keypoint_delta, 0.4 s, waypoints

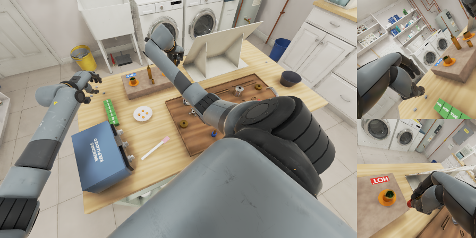R -22 491 684, -1 100 0, 54 0 84, 1, tips 17 37 123, 24 54 125, 6 55 124, -14 43 56. L -389 486 510, 4 88 46, -8 47 -88, 32, tips 17 -23 124, 26 -71 125, 6 -71 124, -15 -71 121. Base. Head -40 57. Camera 634, 0 83 55, 100 0 0

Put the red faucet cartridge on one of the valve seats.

R449511536500500507500500495t503524490i499486494m500488494r500499500 L500500499500502498501497505t500500500i500500500m500501500r500500500 B500500500
